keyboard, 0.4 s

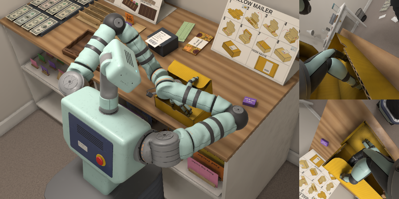R 98 1249 1266, 68 3 73, -2 100 -2, 18, tips 13 14 103, 17 42 101, 3 48 103. L 27 1418 1272, 15 98 15, -74 1 68, 81, tips 11 7 104, 16 -87 105, 3 -85 105. Base. Camera 2230, -6 72 69, 100 8 0

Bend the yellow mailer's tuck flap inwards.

R> a23 r61 s32 k9 j9 z10 thumb 0 -5 4 index 1 14 3 middle 0 11 2 L> x3
